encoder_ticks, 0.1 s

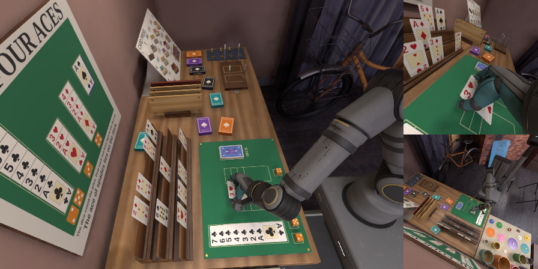R joints 43 27 59 121 100 -64 -19, 483 -50 889, 40 0 -91, 0 -100 1, 28, tips 13 11 105, 13 67 106, 5 37 58. Torso joints 494. Base. Camera 560 235 1524, 1 -64 -77, -100 4 -4
2542,2356,2716,3429,3181,1314,1829,28,13,11,105,13,67,106,5,37,58,494,0,0,2048

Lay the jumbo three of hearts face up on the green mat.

2521,2378,2703,3477,3189,1303,1852,13,14,15,105,12,64,106,5,37,57,494,0,0,2048
